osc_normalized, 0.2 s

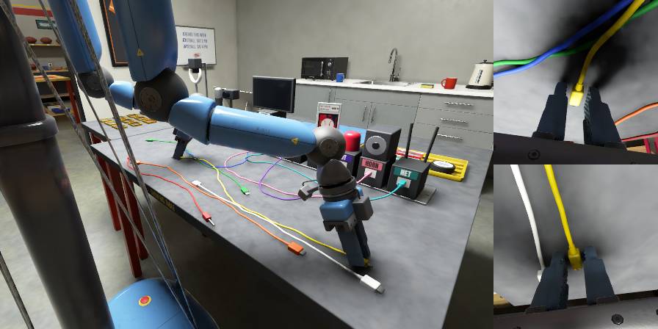R 280 -566 19, 3 -42 -91, 100 7 0, 22. L 333 178 19, -27 32 -91, -76 -64 0, 22. Base. Camera -149 -691 377, 65 65 -39, 71 -71 -1

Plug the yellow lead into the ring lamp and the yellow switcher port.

[0.001, -0.001, -0.002, 0.000, 0.000, 0.000, 0.99, 0.000, 0.000, 0.000, 0.000, 0.000, 0.000, 0.99, 0.000, 0.000, 0.000]
